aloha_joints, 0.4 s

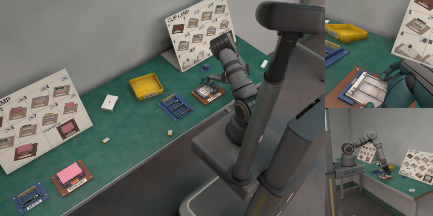R joints 12 61 -36 111 -73 -73 71, 414 -151 17, 4 52 -85, 100 -4 2, 32, tips 13 9 95, 13 71 96, 5 38 52. Torso joints 577. Base. Camera -339 738 1252, 50 -40 -77, -63 -77 -1
[0.213, 1.068, -0.634, 1.940, -1.279, -1.272, 1.245, 0.40, 0.013, 0.009, 0.095, 0.013, 0.071, 0.096, 0.005, 0.038, 0.052, 0.577, 0.000, 0.000, 0.000]

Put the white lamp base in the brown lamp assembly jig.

[0.209, 1.053, -0.641, 1.947, -1.287, -1.273, 1.251, 0.45, 0.012, 0.006, 0.100, 0.013, 0.076, 0.102, 0.005, 0.037, 0.054, 0.577, 0.000, 0.000, 0.000]
